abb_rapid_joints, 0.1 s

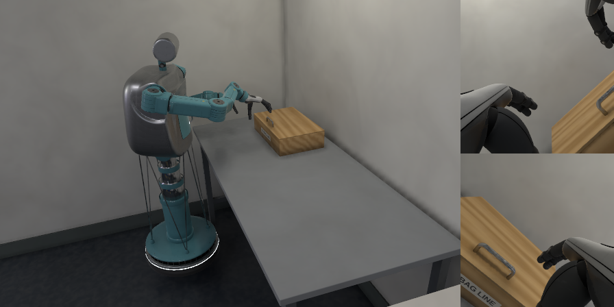R joints 81 -4 -85 83 27 -76 72, 531 144 208, 22 7 -97, 92 30 23, 96, tips 15 -12 123, 22 106 124, 4 106 126. L joints -19 38 -3 144 -30 -58 61, 423 339 197, 63 20 -75, -71 -23 -66, 96, tips 15 13 123, 21 -106 124, 4 -106 125. Torso joints 341. Base. Camera 634 -1856 963, -13 89 -44, 99 10 -8
T_ROB_R: MoveAbsJ [80.6,-3.8,-85.2,83.3,26.6,-75.7,72.4], vmax, fine, tool0;
T_ROB_R: g_MoveTo 96.0;
T_ROB_R: Set_thumb [14.7,-12.2,122.6];
T_ROB_R: Set_index [21.6,105.8,123.9];
T_ROB_R: Set_middle [4.4,106.2,125.5];
T_ROB_L: MoveAbsJ [-19.0,37.8,-3.3,143.7,-29.7,-58.4,60.5], vmax, fine, tool0;
T_ROB_L: g_MoveTo 96.0;
T_ROB_L: Set_thumb [14.8,12.6,122.8];
T_ROB_L: Set_index [21.5,-105.6,123.9];
T_ROB_L: Set_middle [3.6,-106.0,125.3];
Set_torso [341.0];
Set_base [0.0,0.0,0.0];

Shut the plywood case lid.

T_ROB_R: MoveAbsJ [80.5,-4.0,-85.2,82.7,26.7,-75.3,72.2], vmax, fine, tool0;
T_ROB_R: Set_thumb [14.8,-12.4,122.6];
T_ROB_R: Set_index [21.5,105.9,123.9];
T_ROB_R: Set_middle [4.4,106.4,125.5];
T_ROB_L: MoveAbsJ [-18.8,37.9,-3.2,143.3,-29.5,-58.2,60.6], vmax, fine, tool0;
T_ROB_L: Set_thumb [14.9,12.8,122.7];
T_ROB_L: Set_index [21.4,-105.7,123.9];
T_ROB_L: Set_middle [3.7,-106.2,125.3];
Set_base [-40.2,-17.2,0.0];
